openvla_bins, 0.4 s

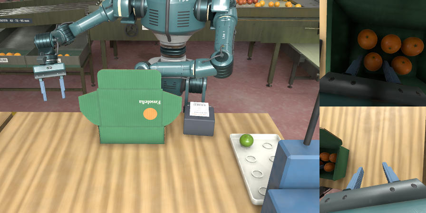R -398 -37 1135, 14 99 8, -94 16 -29, 55. L -65 56 1228, 0 97 25, -99 -3 11, 59. Base. Camera 692, 1 -87 -49

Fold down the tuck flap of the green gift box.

128 128 128 128 128 128 127 128 80 101 128 128 128 137 128 128 128
